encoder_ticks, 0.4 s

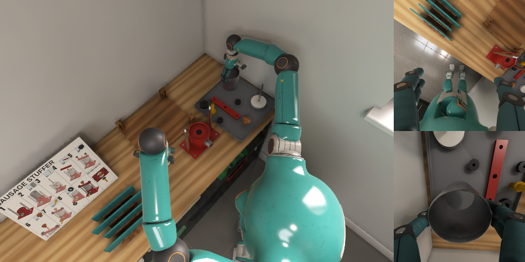R joints 30 115 -45 69 -54 71 83, 326 -713 942, 1 -1 -100, 41 91 -1, 86, tips 0 -52 145, 12 51 147, -12 51 147. L joints 137 33 -67 67 -64 112 -17, 439 -30 1227, 0 0 -100, 0 -100 0, 126, tips 0 75 145, 12 -74 147, -12 -74 147. Torso joints 442. Base. Camera 222 223 2076, 16 -44 -88, -97 -24 -6
2387,3362,1534,2829,1438,2853,2990,86,0,-52,145,12,51,147,-12,51,147,3607,2424,1288,2814,1316,3327,1853,126,0,75,145,12,-74,147,-12,-74,147,442,0,0,2048

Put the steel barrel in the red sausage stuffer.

2394,3379,1546,2821,1443,2883,2986,71,0,-18,141,12,24,145,-12,24,145,3606,2425,1289,2816,1316,3326,1854,126,0,75,145,12,-74,147,-12,-74,147,442,0,0,2048
